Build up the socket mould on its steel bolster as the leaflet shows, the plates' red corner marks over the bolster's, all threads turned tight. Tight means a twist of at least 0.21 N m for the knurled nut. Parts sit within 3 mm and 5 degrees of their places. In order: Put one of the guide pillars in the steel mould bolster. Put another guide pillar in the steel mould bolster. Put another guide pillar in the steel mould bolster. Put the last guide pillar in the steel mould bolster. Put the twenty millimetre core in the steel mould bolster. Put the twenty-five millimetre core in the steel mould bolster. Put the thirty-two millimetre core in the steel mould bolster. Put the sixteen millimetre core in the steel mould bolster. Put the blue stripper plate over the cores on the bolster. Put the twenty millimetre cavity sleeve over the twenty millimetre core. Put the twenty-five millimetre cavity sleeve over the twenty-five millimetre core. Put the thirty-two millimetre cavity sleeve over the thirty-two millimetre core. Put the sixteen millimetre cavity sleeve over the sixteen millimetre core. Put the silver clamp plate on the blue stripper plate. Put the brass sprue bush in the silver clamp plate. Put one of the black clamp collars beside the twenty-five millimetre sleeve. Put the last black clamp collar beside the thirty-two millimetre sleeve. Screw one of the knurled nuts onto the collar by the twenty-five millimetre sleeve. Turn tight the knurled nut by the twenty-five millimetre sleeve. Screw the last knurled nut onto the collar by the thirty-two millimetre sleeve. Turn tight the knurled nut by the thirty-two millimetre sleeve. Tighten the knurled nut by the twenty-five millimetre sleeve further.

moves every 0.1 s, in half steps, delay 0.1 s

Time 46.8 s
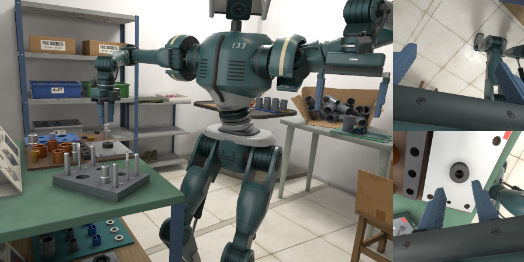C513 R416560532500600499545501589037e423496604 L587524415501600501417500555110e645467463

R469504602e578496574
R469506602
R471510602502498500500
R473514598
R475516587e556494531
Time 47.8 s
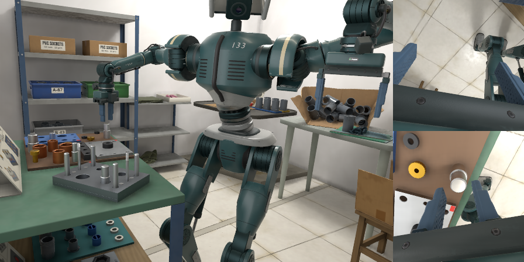C513 R405567572500600499544501590037e453493627 L587524415501600500417500555110e645467463

hold
R500504500
R500520500
R500538500498498500500
R500542500
R500536500500500500463
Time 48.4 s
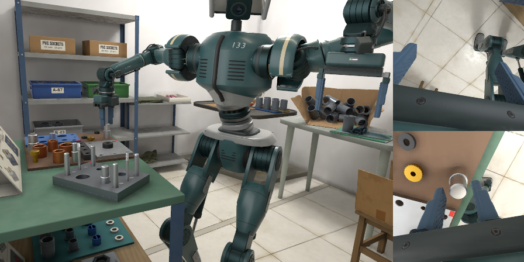C513 R405573572500600499543501590037e451493627 L587524415501600500417500555110e645467463

R500520498e492506496
R500508500e498510498
R500502500
hold
hold
R503480490
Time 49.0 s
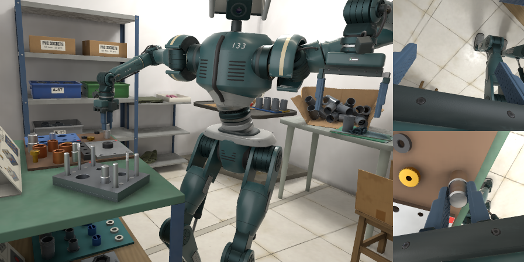C513 R405577572500600499543501590024e450494626 L587524415501600500417500555110e645467463

R509460476
R521452445500498500500
R532456418
R537466404500498500500e444510467
R539478402500498500500e436514457
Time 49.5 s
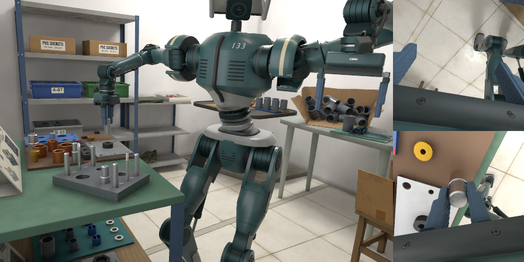C513 R409568560500600499543501590024e446493624 L587524415501600500417500555110e645467463

R539482400500496500500e427512446
R541486400
R541488398498498500500
R539490400498498500500
R539492400
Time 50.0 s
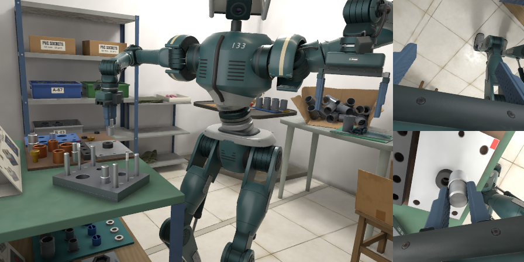C513 R420563533500600500540500591024e425496607 L587524415501600500417500555110e645467463

R541494398500498500500
R541496398500496500500
R539496400e458500382
R539498400498498500500e470494383
R539498400498496500500
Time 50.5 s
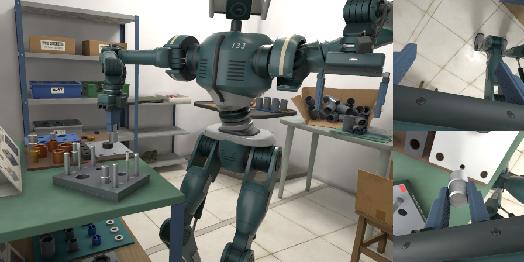C513 R430562508500600500538500592024e409498576 L587524415501600500417500555110e645467463

R541500400
R541502400
R541506400498498500500
R539508400498496500500
R537510404
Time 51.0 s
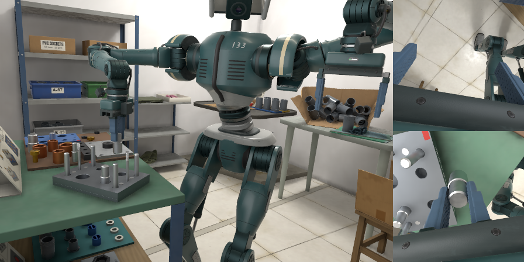C513 R442563477500600500536500593024e408499543 L587524415501600500417500555110e645467463

R533516412500498500500
R525520437
R514522461498498500500
R503518484
R500510496
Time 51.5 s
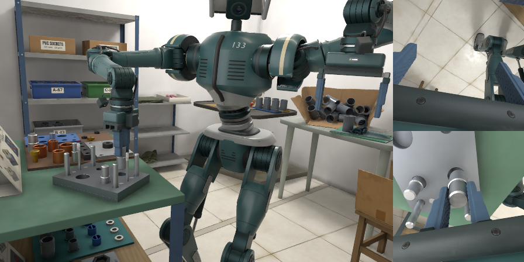C513 R450568457500600500535500594024e415503522 L587524415501600500417500555110e645467463

R498502500
hold
hold
R500498500
R500500500
R500508500
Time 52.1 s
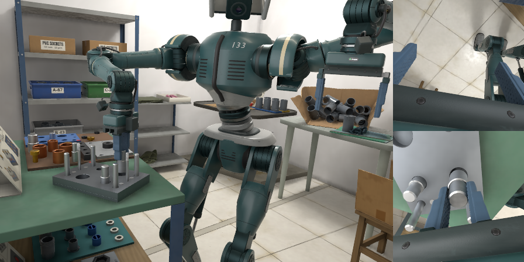C513 R450570456500600499534501594024e415504522 L587524415501600500417500555110e645467463

R500516500
R500520500
R500522502
R500520500e502506498
R500514500e502500496
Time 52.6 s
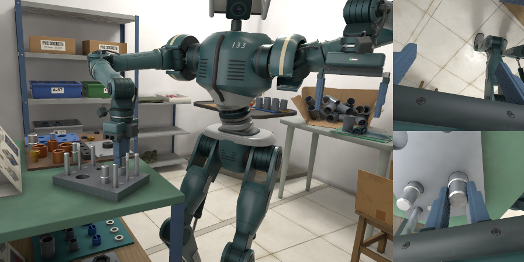C513 R450575456500600499534501594024e415506522 L587524415501600500417500555110e645467463

R500506500
hold
hold
R500504500500500500510
R500504500500500500509
R500502500
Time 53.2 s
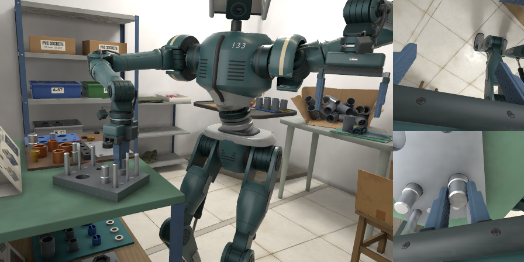C513 R450576456500600499534501594024e416506521 L587524415501600500417500555110e645467463

hold
R500486500
R500462500
R490442507
R473434517
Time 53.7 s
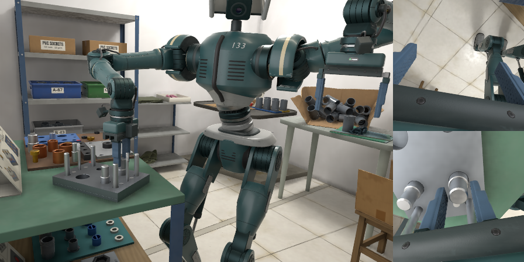C513 R450575456500600499534501594033e415505522 L587524415501600500417500555110e645467463

R449440529500500500511
R430454540
R416468547
R412478549
R411486551
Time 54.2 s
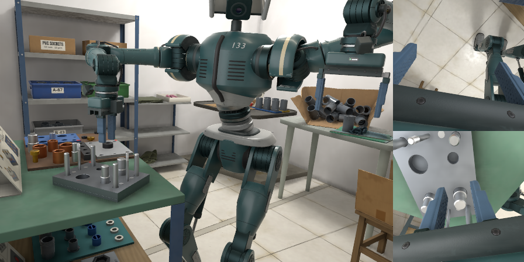C513 R437559464500600499534501594033e409498536 L587524415501600501417500555110e645467463

R411490551
R411494551
R411496551e495492558
R411500551e497492552
R411502551
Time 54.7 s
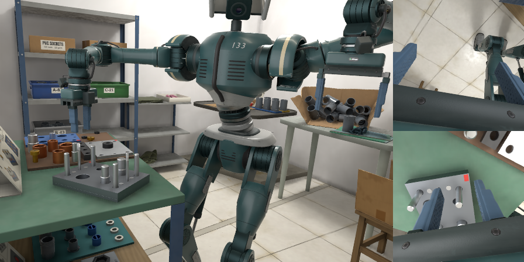C513 R410556479500600499534501594044e406497555 L587524415501600500417500555110e645467463

R411504553
R411506551
R413508551
R411510551
R411512551
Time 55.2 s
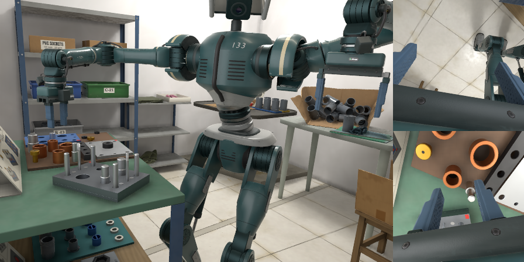C513 R385557493500600499534501594044e407497566 L587524415501600500417500555110e645467463

R413516551
R416520549
R420524544
R438528535
R463530520
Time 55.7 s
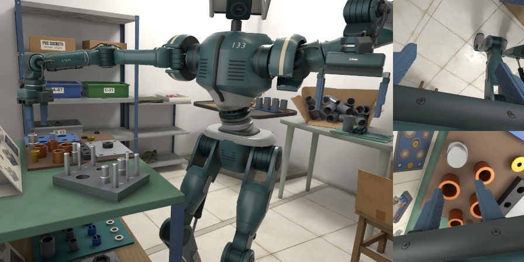C513 R362562507500600499534501594044e407499567 L587524415501600500417500555110e645467463

R482524509
R494512502
hold
hold
hold
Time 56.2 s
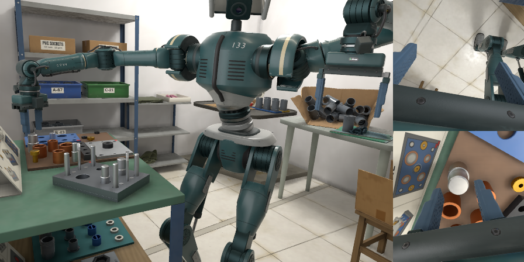C513 R357567510500600499534501594044e407501565 L587524415501600500417500555110e645467463

R500518498502500500500
R500538498e499504486
R500544500
R498534500500500500460
R500520500500500500460
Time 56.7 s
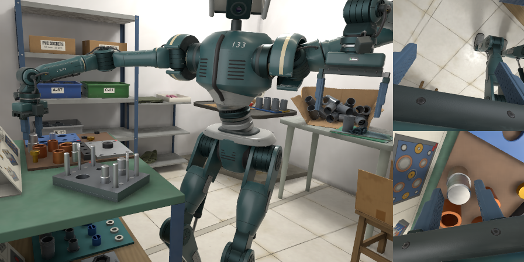C513 R356575510500600500534500594044e407502563 L587524415501600500417500555110e645467463

R500508500500500500460
R500502500
hold
hold
R502474498
R508444494
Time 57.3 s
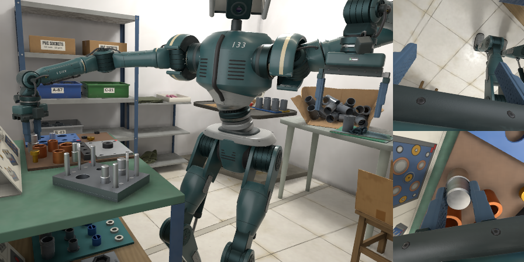C513 R357576510500600500534500594031e407503562 L587524415501600500417500555110e645467463

R525422475
R548420455
R563432441
R571446434
R574458432
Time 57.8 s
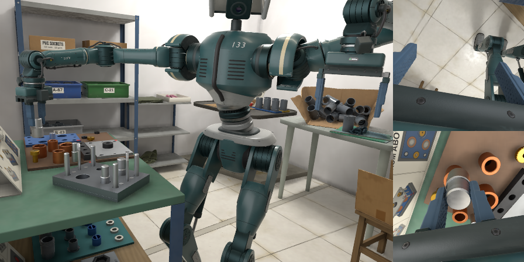C513 R368558499500600500534500594031e407498564 L587524415501600500417500555110e645467463

R576464430
R578470428
R578474430e502486456
R578478430e501488448
R578480428e505488446
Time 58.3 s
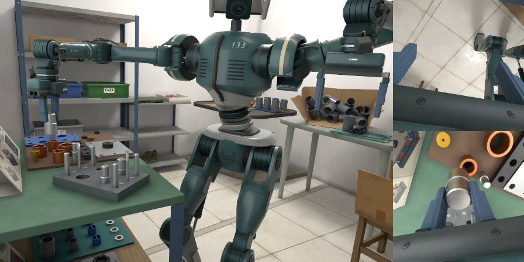C513 R389550480500600500534500594031e407495554 L587524415501600501417500555110e645467463

R580484428
R580486428
R580490428
R578494428
R576500430
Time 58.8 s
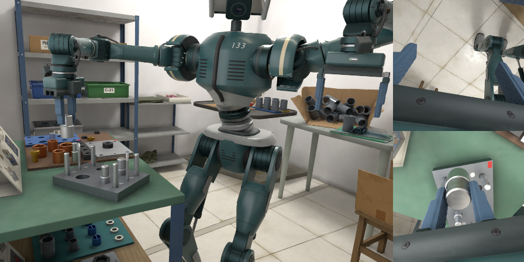C513 R411547460500600500534500594031e409493537 L587524415501600500417500555110e645467463

R571510436
R550524455
R527540477
R510564491
R502578498
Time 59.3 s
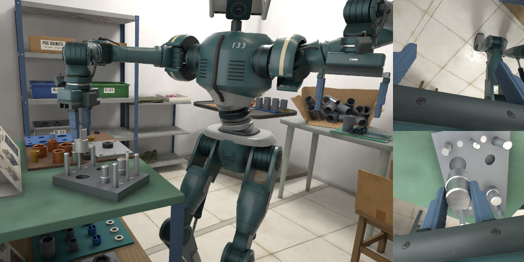C513 R424555447500600500534500594031e414496522 L587524415501600500417500555110e645467463

R500568502
R500546502
R500524500
R500510500
hold
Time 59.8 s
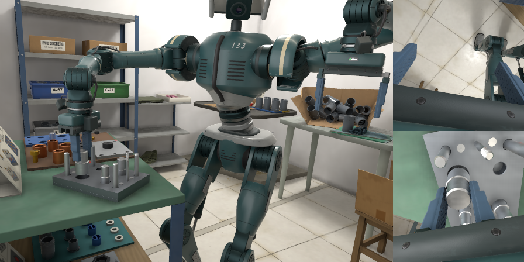C513 R424569447500600500534500594031e415503521 L587524415501600500417500555110e645467463

hold
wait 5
R500504502
R500514502498500502500
R500522502
R500522500
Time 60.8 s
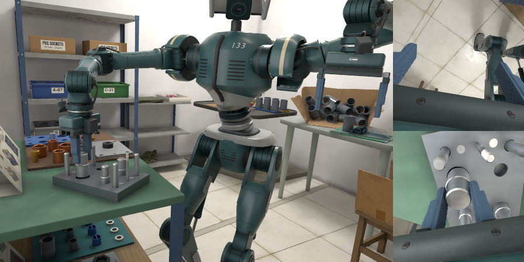C513 R424571448500600500534501594031e415504521 L587524415501600501417500555110e645467463

R500520500
R500514500
hold
hold
hold
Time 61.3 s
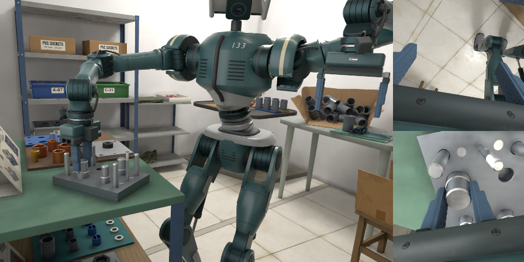C513 R424576447500600499534501594031e416506521 L587524415501600500417500555110e645467463

R500502500500500500510
R500502500500500500509
hold
hold
R502486502
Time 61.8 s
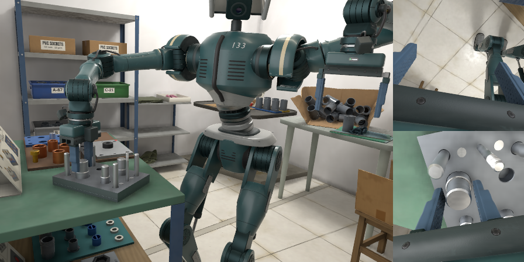C513 R424576447500600499534501594040e416507521 L587524415501600500417500555110e645467463

R502460502e496476500
R496436506e491464511
R491420517500498500500e487462519
R480422537500494500488e478462543
R465438566500488500500
